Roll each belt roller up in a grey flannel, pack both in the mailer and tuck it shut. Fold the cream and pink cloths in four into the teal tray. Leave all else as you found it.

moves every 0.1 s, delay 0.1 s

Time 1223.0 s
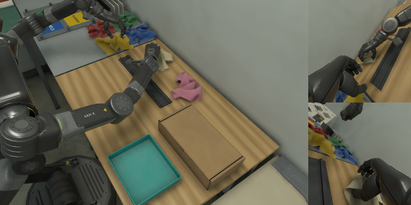C549 R494702509504582557505442582048t515515624i521579625m504578625r487579622l472581610e466670389 L452672511514599501401514495036t515479625i521428625m504428625r488427622l473425609e350658512

hold
hold
hold
hold
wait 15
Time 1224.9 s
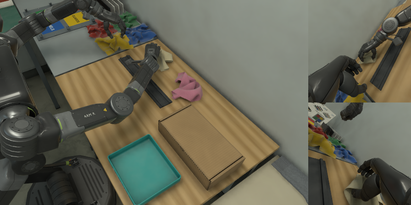C549 R494702509504582557505442582048t515515624i521579625m504578625r487579622l472581610e466670389 L452672511514599501401514495036t515479625i521428625m504428625r488427622l473425609e350658512

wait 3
R499499499t500502500i500499500r500496500l500496500
R499499500t501507499i500497500m500499500r500495500l500495500
R499499500t500503500i500496500m500497500r500498500l500498500
R500498500t500506499m500498500r500497500l500497500e500495504
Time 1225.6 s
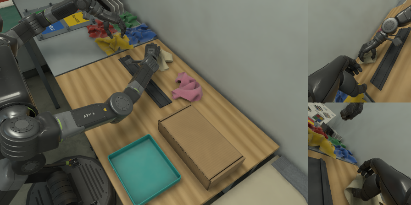C549 R494702509504582557505443582042t515520624i521576625m504577625r487575622l472577610e465670390 L452672511514599501401514495036t515479625i521428625m504428625r488427622l473425609e350658512

Rt500500501r500499500l500499500e500494503
R501498499t500503500i500498500m500499500r500496500l500496500
Rt501510498i500494499m500496499r500496500l500497500
Rt500502500i500499500m500499500r500499500l500499500
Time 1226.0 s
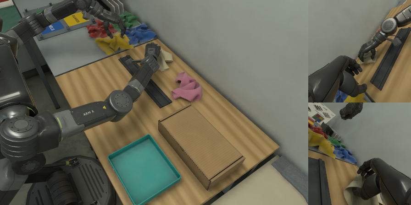C549 R494702510504582557505442582035t515523624i521573625m504574625r487571622l472573610e465668390 L452672511514599501401514495036t515479625i521428625m504428625r488427622l473425609e350658512

Rt500497500m500499500r500502500l500502500
Rt499496501i500502501m500501501r500500499l500499500
Rt500503500i500498500m500499500r500497500l500497500
Rt500500501i500498500r500499500l500499500e502497500
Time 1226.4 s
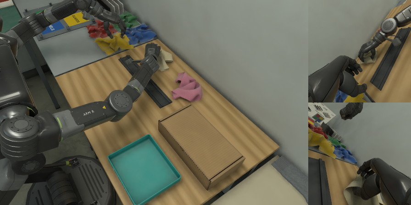C549 R494702510504582557505442582035t515523624i521573625m504574625r487571621l472573610e465668390 L452672511514599501401514495036t515479625i521428625m504428625r488427622l473425609e350658512

Rt500503500i500498500r500497500l500497500
Rt500508498i500495499m500497499r500497500l500497500
R499497498t500501500i500497500m500496500r500499500l500499500
Rt500504499m500499500r500498500l500499500
